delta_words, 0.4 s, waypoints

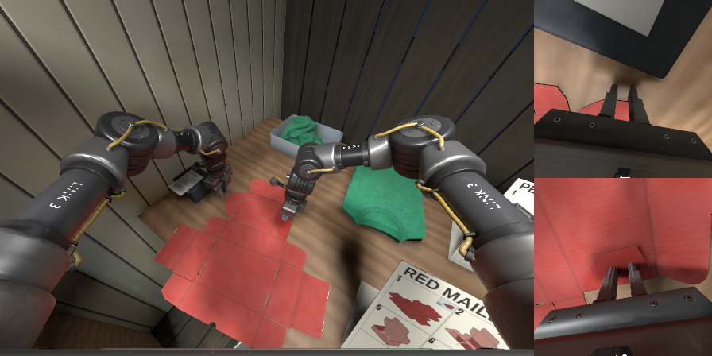R 72 644 401, -14 99 6, 39 0 92, 20. L -181 644 507, 0 100 0, 45 0 89, 20. Base. Head 0 48. Camera 663, 0 74 67, 100 0 0

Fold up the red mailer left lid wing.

R down 4 tipaway 0 open 1 L right 18 down 8 near 6 tipaway 0 B500500500
